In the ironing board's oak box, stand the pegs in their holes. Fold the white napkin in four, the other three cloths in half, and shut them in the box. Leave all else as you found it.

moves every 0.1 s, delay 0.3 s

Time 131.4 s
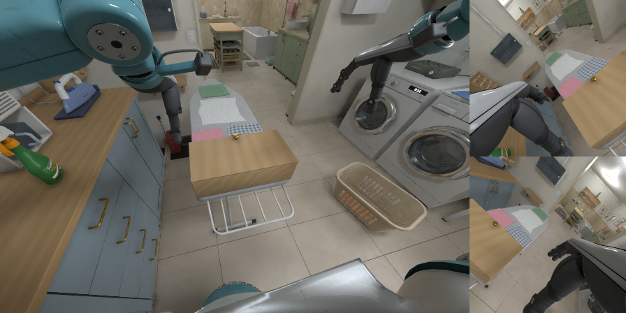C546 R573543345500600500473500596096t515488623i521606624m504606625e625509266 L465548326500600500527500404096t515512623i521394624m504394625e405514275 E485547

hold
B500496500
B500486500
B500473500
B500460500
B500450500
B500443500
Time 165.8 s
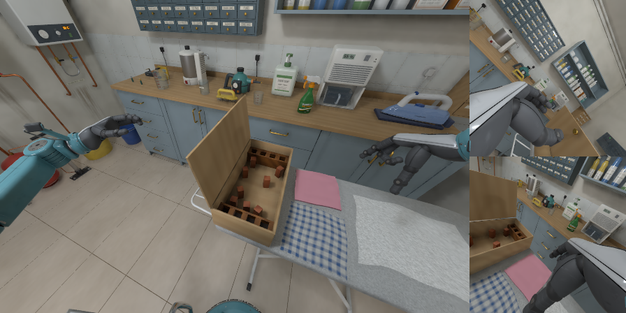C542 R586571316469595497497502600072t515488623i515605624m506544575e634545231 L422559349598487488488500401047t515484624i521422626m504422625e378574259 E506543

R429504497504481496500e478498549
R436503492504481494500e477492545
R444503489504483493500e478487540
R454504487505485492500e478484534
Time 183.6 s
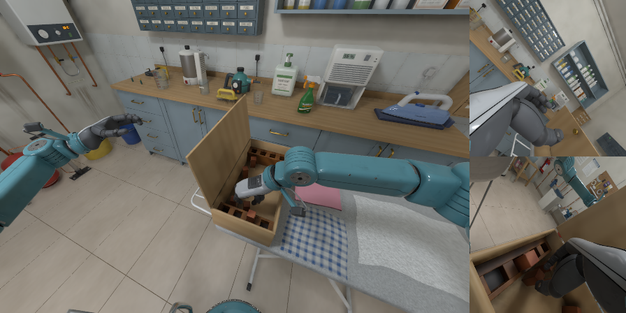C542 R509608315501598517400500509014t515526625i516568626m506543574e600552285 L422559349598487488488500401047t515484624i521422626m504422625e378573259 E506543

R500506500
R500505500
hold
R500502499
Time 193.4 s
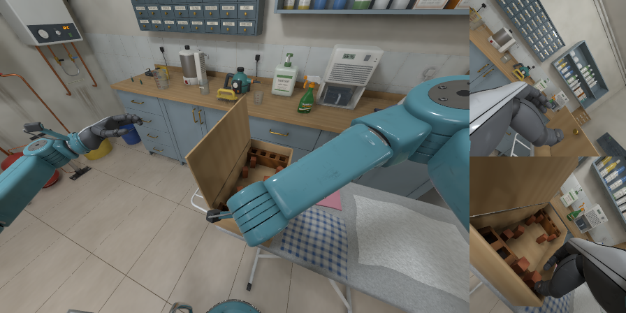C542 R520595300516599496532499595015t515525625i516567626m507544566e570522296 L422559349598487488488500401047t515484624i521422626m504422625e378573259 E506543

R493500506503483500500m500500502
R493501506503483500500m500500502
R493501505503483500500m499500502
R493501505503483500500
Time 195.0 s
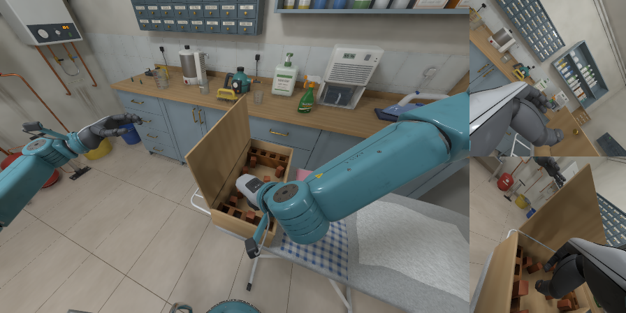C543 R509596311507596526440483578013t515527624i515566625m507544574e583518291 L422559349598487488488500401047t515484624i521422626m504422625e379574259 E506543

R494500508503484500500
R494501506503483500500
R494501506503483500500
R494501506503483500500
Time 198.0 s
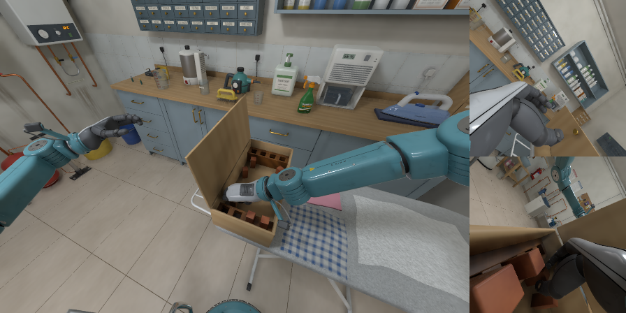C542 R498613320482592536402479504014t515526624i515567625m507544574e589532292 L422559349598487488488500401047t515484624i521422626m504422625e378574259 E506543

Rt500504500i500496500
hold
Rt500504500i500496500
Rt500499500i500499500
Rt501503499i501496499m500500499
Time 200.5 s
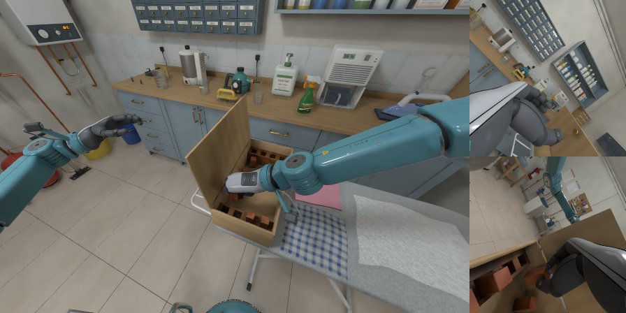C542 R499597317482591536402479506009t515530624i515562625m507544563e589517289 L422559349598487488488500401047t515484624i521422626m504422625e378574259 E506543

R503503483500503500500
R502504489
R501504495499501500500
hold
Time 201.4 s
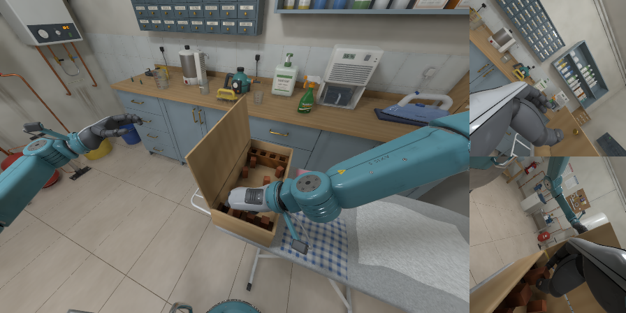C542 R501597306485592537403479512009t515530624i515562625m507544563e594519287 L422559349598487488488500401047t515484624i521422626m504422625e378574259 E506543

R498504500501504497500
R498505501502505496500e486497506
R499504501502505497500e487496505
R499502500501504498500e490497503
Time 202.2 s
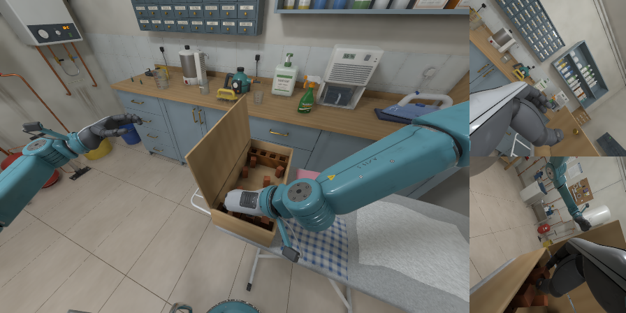C542 R501599305494591540403484521009t515530624i515562625m507544563e587516290 L422558349598487488488500401047t515484624i521422626m504422625e378573259 E506543

R499501501500500499500
R499502501501501498500
R499503500
R500504500
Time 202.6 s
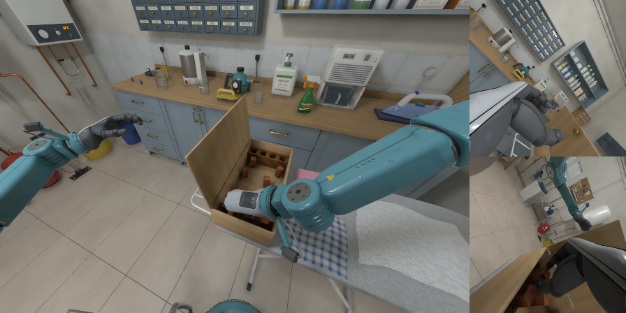C542 R501599306494591540403484520009t515530624i515562625m507544563e587517290 L422558349598487488488500401047t515484624i521422626m504422625e378573259 E506543

R500504501
R500504500
R500502500
hold
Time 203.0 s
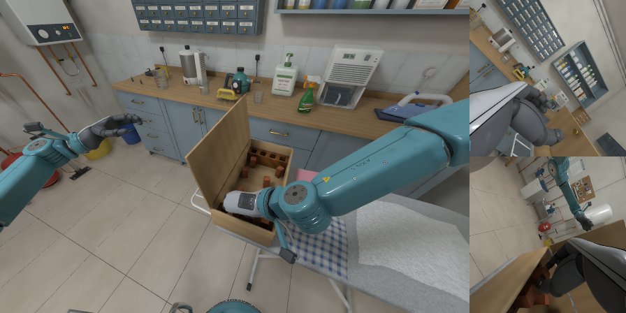C542 R501601306495591541403486521009t515530624i515562625m507544563e586517291 L422558349598487488488500401047t515484624i521422626m504422625e378573259 E506543

hold
R500500500t501505499i501496499
Rt499500500i500499500
Rt500499500i500501500
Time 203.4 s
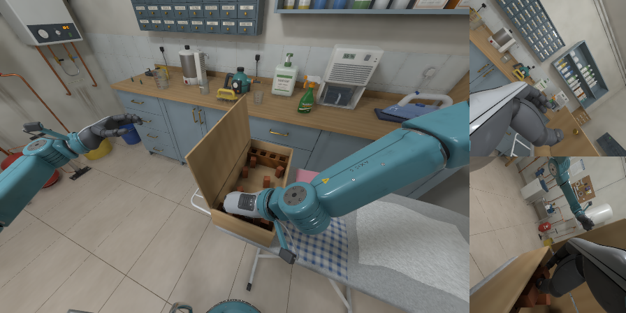C542 R501601306495591541403486521009t515530624i515562625m507544563e586518291 L422558349598487488488500401047t515484624i521422626m504422625e378573259 E506543

Rt500499500i500501500
hold
hold
R500496500
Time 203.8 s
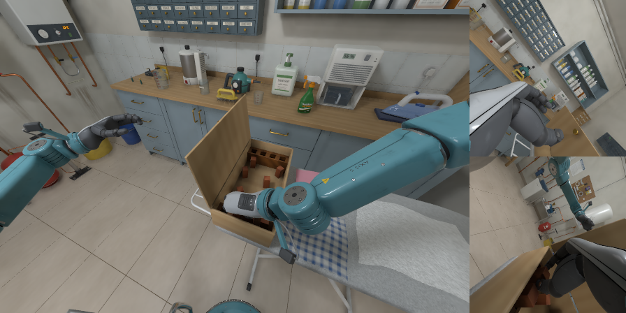C542 R501601306495591541403486521011t515528624i515564625m507544563e586518291 L422558349598487488488500401047t515484624i521422626m504422625e378573259 E506543

R500492501499500501500
R500487502498502501500
R501485504497505502500
R501489507495508503500
R501495510493510505500i500501500m500500501
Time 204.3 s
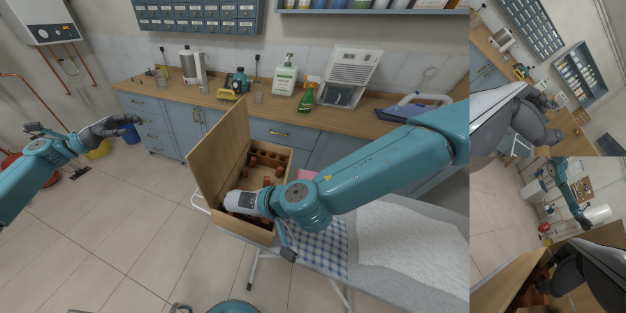C542 R501598306495592540404485522011t515528624i515564625m507544563e586516290 L422558349598487488488500401047t515484624i521422626m504422625e378573259 E506543

R502499512492512506500t500499500m500499505
R502500512491513506500i500502500m500500506
R502500513491513506500m500498505
R502501512491513506500m499500506
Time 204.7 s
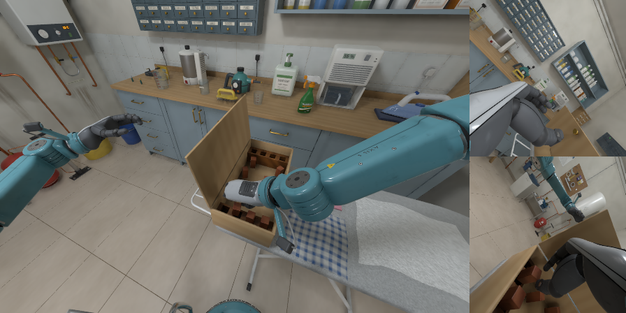C542 R501595309494594533408482535011t515528624i515565625m507544564e588514289 L422558349598487488488500401047t515484624i521422626m504422625e378573259 E506543

R502501512492514506500m499500505e501505501
R502501512492514506500
R502501513491513506500
R503502513491513506500t500499500i499500500
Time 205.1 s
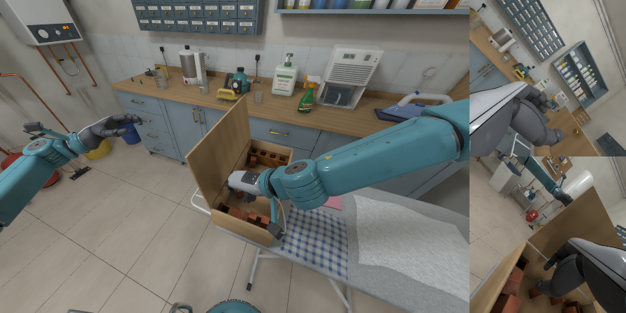C542 R502596315491597521420481557013t515527624i515567625m506543572e590518289 L422559349598487488488500401047t515484624i521422626m504422625e378574259 E506543

R502501513492513506500
R502501512492513506500m500500501
R502501512491513506500
R503501512491513505500i500501500
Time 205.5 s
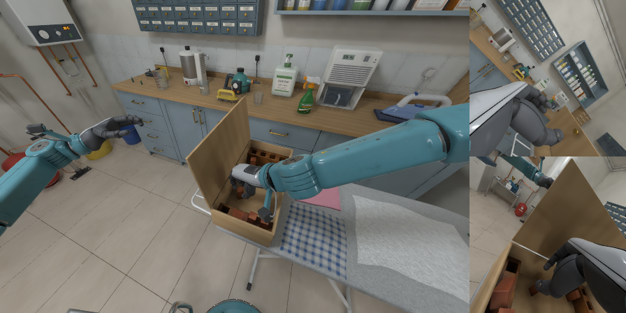C542 R503597320486598511433482572013t515527624i515567625m506543573e590520289 L422560349598487488488500401047t515484624i521422626m504422625e379574260 E506543

R503501512491513506500
R503501512491513506500e499503501
R503502512492513506500e499502501
R502502512492513505500e500503501
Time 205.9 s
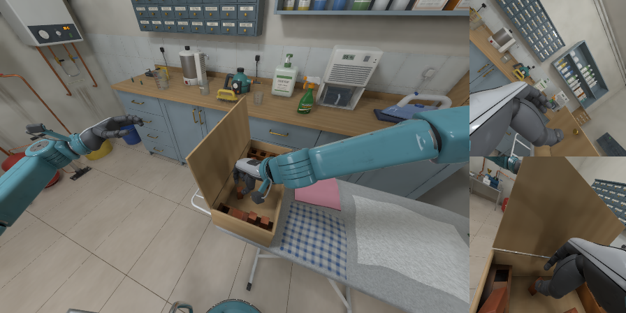C542 R503598325478598501451489587014t515526624i515568625m506543574e591523290 L422560349598487488488500401047t515484624i521422626m504422625e379574260 E506543

R502505510493511505500e498507502
R502510508494509504500e500510502
R501517506496506503500e499516503
R500522503498503502500e499518503
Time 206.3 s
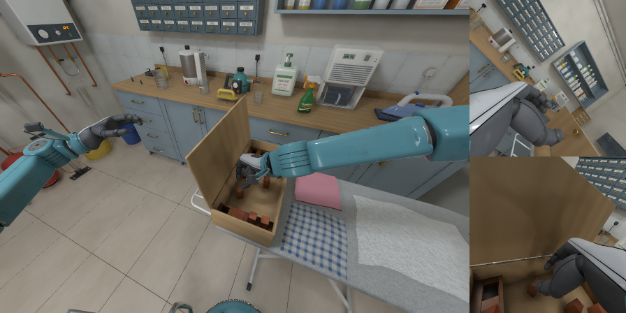C542 R504598329471595494467496594014t515526624i515568625m506543574e591524290 L422559349598487488488500401047t515484624i521422626m504422625e378574259 E506543

R500519500e500516502
R500513500500501500500
hold
R500502500
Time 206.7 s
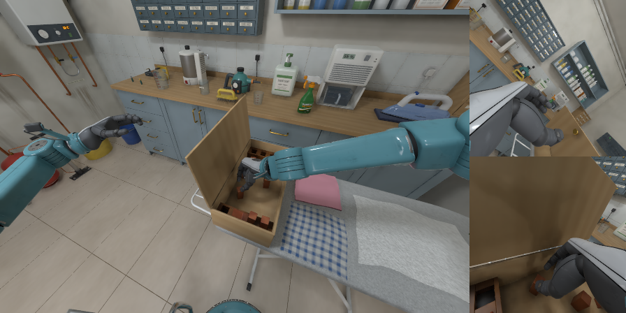C542 R504606331466594492474499597014t515526624i515568625m506543574e591531291 L422559349598487488488500401047t515484624i521422626m504422625e378573259 E506543

hold
hold
R500501500
R500502500
R500504500
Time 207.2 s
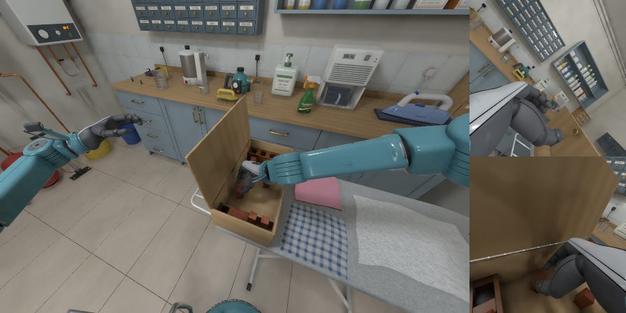C542 R504607331466594492475499597014t515526624i515568625m506543574e590532291 L422559349598487488488500401047t515484624i521422626m504422625e378573259 E506543

R500506500
R500507500500501500500
R499507500
R499505500
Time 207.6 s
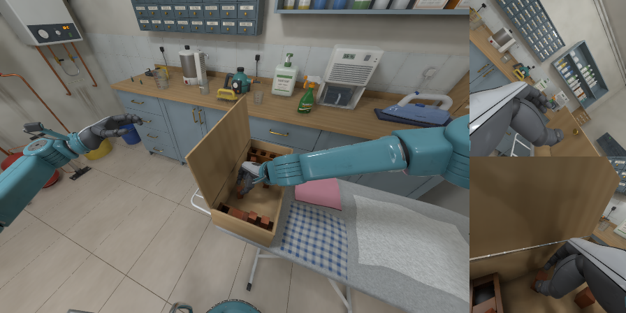C542 R504609331466594492475499597014t515526624i515568625m506543574e590534291 L422559349598487488488500401047t515484624i521422626m504422625e378573259 E506543

R500503500
hold
hold
hold
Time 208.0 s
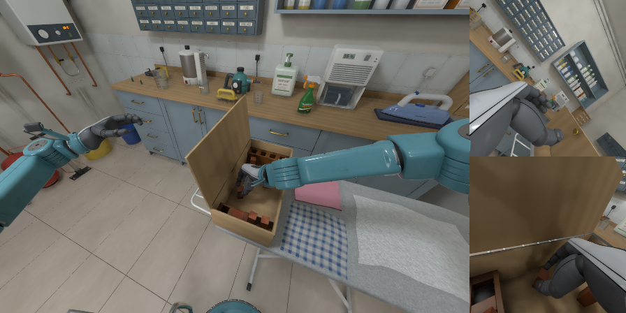C542 R504611331466594492476499597014t515526624i515568625m506543574e590536292 L422559349598487488488500401047t515484624i521422626m504422625e378573259 E506543

Rt500505500i500495500
hold
Ri500495500
Rt500501500
Rt501503499i501496499
Rt501507498i501493498m500500497
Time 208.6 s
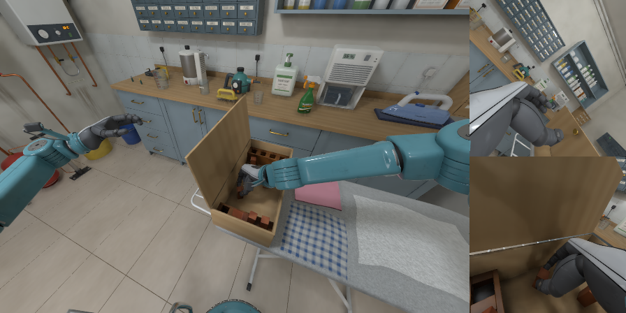C542 R504611331466594492476499597009t515530624i515565626m506543574e590536292 L422559349598487488488500401047t515484624i521422626m504422625e378573259 E506543

Rt501510497i502490497
Rm500500497
Rt500510497i501490497m500500497
Rm500500497
Rt501509498m500500497
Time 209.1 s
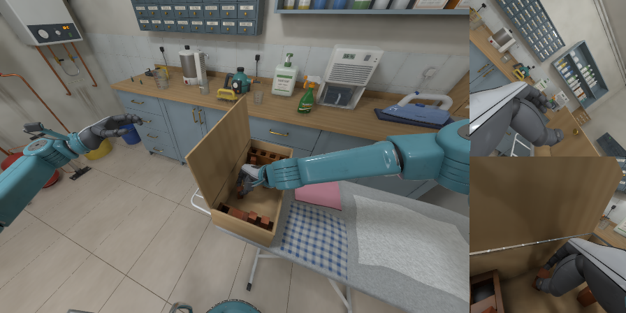C542 R504611331466594492476499597007t515531624i516563625m506543572e590536292 L422559349598487488488500401047t515484624i521422626m504422625e378573259 E506543

Rm500500497
hold
R500498500m500500497
R500495500
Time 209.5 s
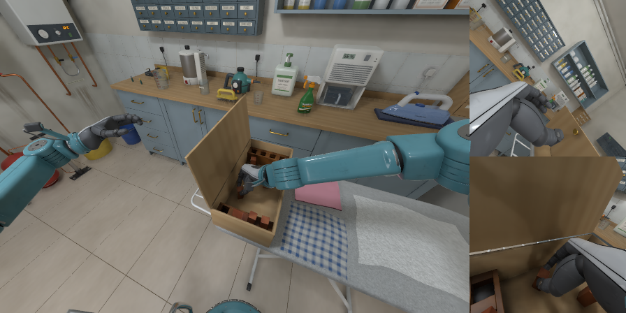C542 R504611331466594492476499597007t515531624i515563625m506543568e590536292 L422559349598487488488500401047t515484624i521422626m504422625e378573259 E506543

R500488500m500500497
R500481500
R500476500e501480498
R500474500500501500500m500501499e501476497
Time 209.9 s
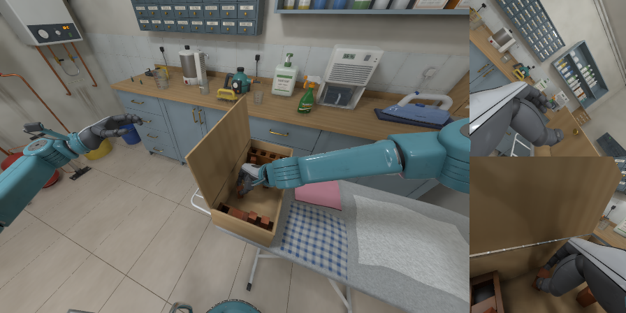C542 R504610331466594492476499597007t515531624i515563625m506543565e590535291 L422559349598487488488500401047t515484624i521422626m504422625e378573259 E506543

R502476501
R506480504500502500500
R511487509499504500500
R516493513499506500500
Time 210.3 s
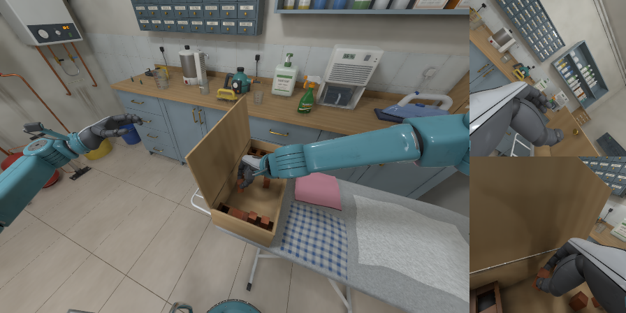C542 R505599331466594493477499597008t515531624i515563625m506544563e591526290 L422559349598487488488500401047t515484624i521422626m504422625e379574259 E506543

R519497515500508500500
R521499516500508500500
R521500516500508500500
R521500517500508499500
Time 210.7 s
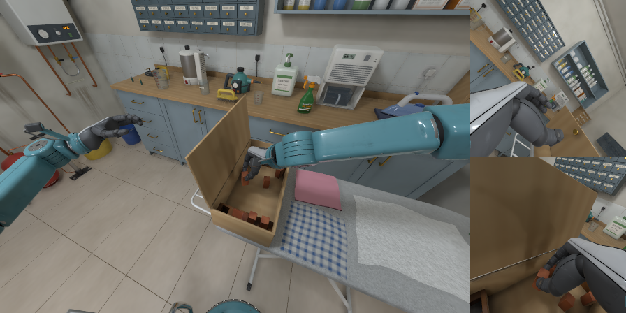C542 R509595335466594494483500599008t515531624i515563625m506544563e593523289 L422559349598487488488500401047t515484624i521422626m504422625e379574259 E506543

R521500517500509499500e505499497
R521500516500509500500e504497497
R521499516501508500500
R521499517501508500500
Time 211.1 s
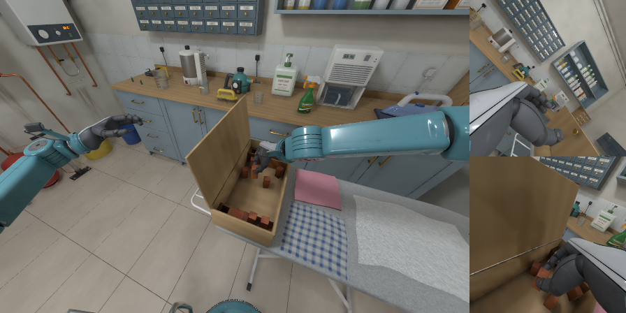C542 R519595343466594499497500600008t515531624i515563625m506544563e597523287 L422559349598487488488500401047t515484624i521422626m504422625e378573259 E506543

R521500517500508500500
R520500517500508500500
R520500516500509500500
R521499516500509500500
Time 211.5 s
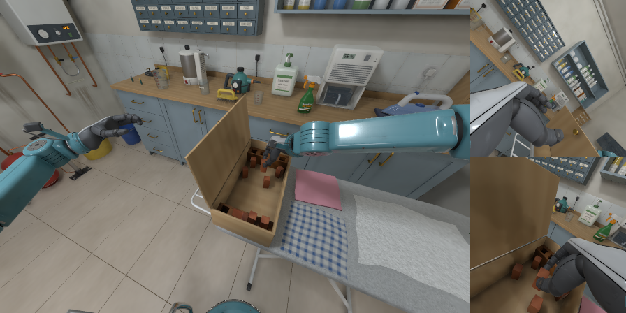C542 R527595349466594503507499600008t515531624i515563625m506544563e599523286 L422559349598487488488500401047t515484624i521422626m504422625e378573259 E506543

R521499516500508500500
R521500517500508499500
R520500517500508499500e499498500
R520500516500508500500e498498501
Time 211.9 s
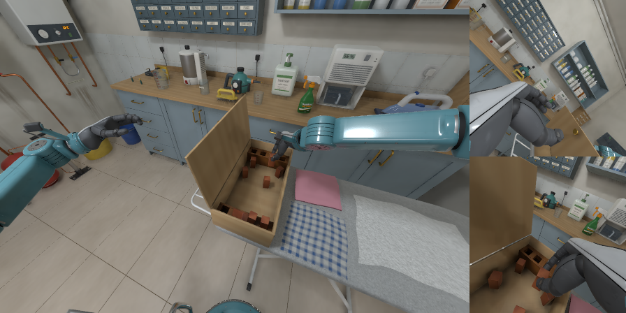C542 R536594357466594507520500598008t515531624i515563625m506544563e600524285 L422559349598487488488500401047t515484624i521422626m504422625e378573259 E506543

R519500515501508500500
R517503514501507500500
R513504511500505500500
R508505506500503500500
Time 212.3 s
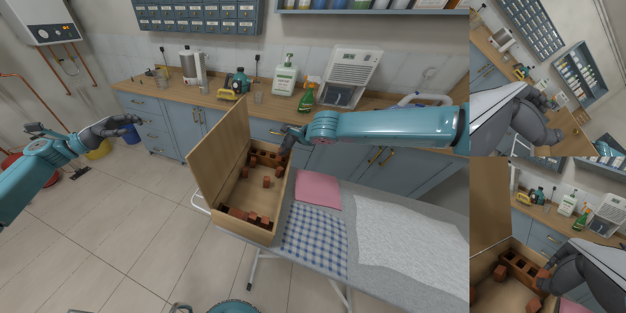C542 R546594364468594512532500595008t515531624i515563625m506544563e600524285 L422559349598487488488500401047t515484624i521422626m504422625e378573259 E506543

R503503503
hold
R500500500
hold
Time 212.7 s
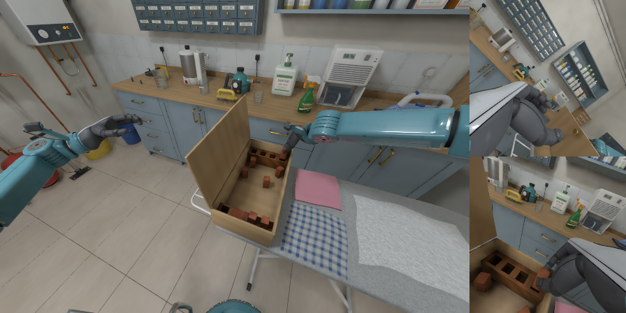C542 R550596368468594513537499593008t515531624i515563625m506544563e600526285 L422559349598487488488500401047t515484624i521422626m504422625e378573259 E506543

hold
R500502498502501499500
R499504497504501498500
R499505497505501497500
R499504498505501497500
R500504499
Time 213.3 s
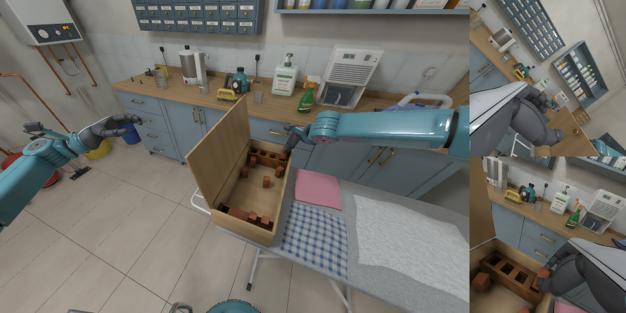C542 R550597367469594516538497593008t515531624i515563625m506544563e600527285 L422559349598487488488500401047t515484624i521422626m504422625e378573259 E506543

R500504500
R500504500
R499504500
R500504500
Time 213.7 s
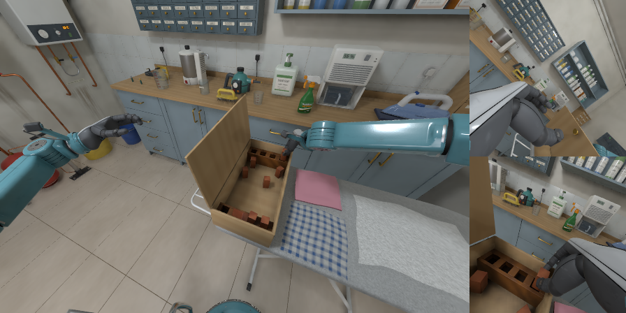C542 R550598367472594521539491592008t515531624i515563625m506544563e601528285 L422559349598487488488500401047t515484624i521422626m504422625e378573259 E506543

R500504500
hold
hold
hold
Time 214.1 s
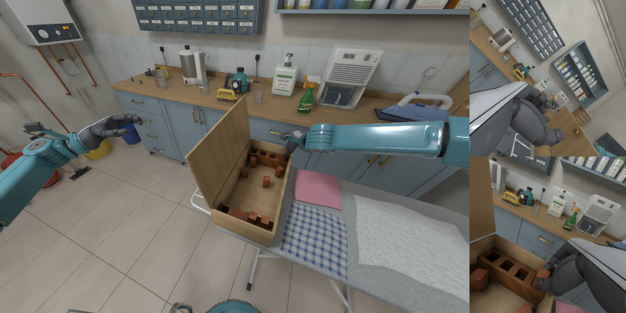C542 R550600367472594521539491592008t515531624i515563625m506544563e601530285 L422559349598487488488500401047t515484624i521422626m504422625e378573259 E506543

R500500500t500505499i501495499
Rt501500500i500499500
Rt500499500i500501500
Rt500498500i500502500
hold
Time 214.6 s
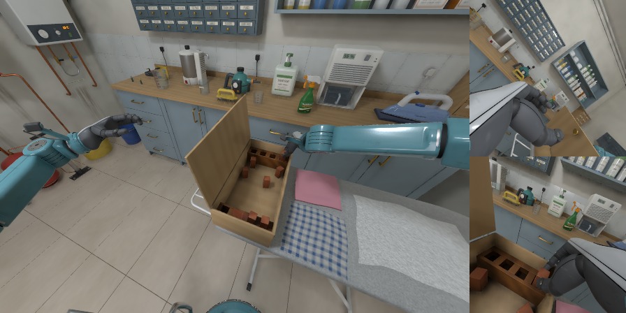C542 R550601367472594521539491592009t515530624i515564625m506544563e600530286 L422559349598487488488500401047t515484624i521422626m504422625e378573259 E506543

hold
Rm500500501
Rm500499505
Rm500498505
